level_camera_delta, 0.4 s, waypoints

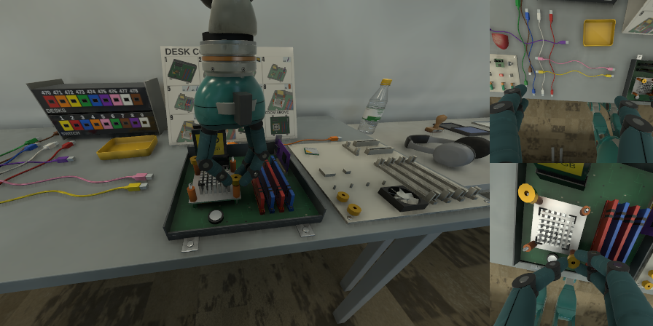R -17 163 212, 0 100 0, 91 0 41, 8, tips 0 -13 145, 12 13 146, -12 12 146. L -425 -77 258, -1 100 0, 99 1 14, 126, tips 0 75 145, 12 -74 147, -12 -74 147. Base. Head -8 33. Camera 236, 0 54 84, 100 0 0

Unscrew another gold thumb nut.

R501499500500412499492t500516492i500489496m500488495 L500500500 B500500500 E502498
